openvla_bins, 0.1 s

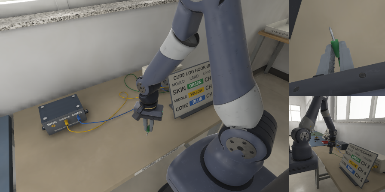R 18 137 710, 2 81 59, -97 -13 20, 12. Base. Camera 645, -1 -75 -66

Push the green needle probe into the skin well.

113 128 127 127 148 144 0 128 128 128
